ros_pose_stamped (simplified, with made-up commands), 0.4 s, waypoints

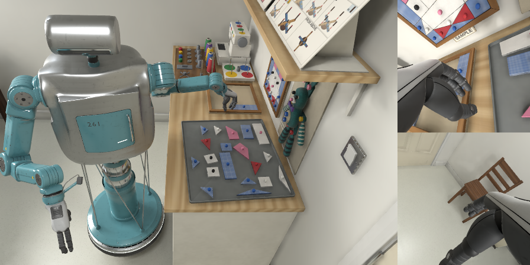R 422 -185 47, 0 0 -100, 100 0 0, 96, tips 15 -12 123, 21 106 124, 4 106 125. L -79 634 78, 0 1 -100, 34 -94 -1, 27, tips 15 -26 125, 24 -68 125, 6 -68 126. Base. Camera 1007 38 986, -69 28 -67, 32 95 6
right_pose: {position: {x: 0.4223, y: -0.1849, z: 0.0467}, orientation: {x: 0.707, y: 0.707, z: -0.001, w: 0.000}}
right_gripper: {position: 0.0960}
right_thumb: {thumb_x: 0.0150, thumb_y: -0.0120, thumb_z: 0.1231}
right_index: {index_x: 0.0212, index_y: 0.1056, index_z: 0.1243}
right_middle: {middle_x: 0.0040, middle_y: 0.1063, middle_z: 0.1253}
left_pose: {position: {x: -0.0789, y: 0.6336, z: 0.0780}, orientation: {x: -0.985, y: -0.171, z: 0.001, w: 0.003}}
left_gripper: {position: 0.0269}
left_thumb: {thumb_x: 0.0146, thumb_y: -0.0257, thumb_z: 0.1247}
left_index: {index_x: 0.0240, index_y: -0.0677, index_z: 0.1254}
left_middle: {middle_x: 0.0060, middle_y: -0.0676, middle_z: 0.1256}
base: {forward: 0.0000, left: 0.0000, turn_left: 0.000}

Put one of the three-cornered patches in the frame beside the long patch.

right_pose: {position: {x: 0.4224, y: -0.1849, z: 0.0466}, orientation: {x: 0.707, y: 0.707, z: 0.000, w: 0.000}}
left_pose: {position: {x: -0.0361, y: 0.5376, z: 0.0732}, orientation: {x: -0.908, y: -0.419, z: 0.000, w: -0.001}}
left_gripper: {position: 0.0271}
left_thumb: {thumb_x: 0.0147, thumb_y: -0.0255, thumb_z: 0.1247}
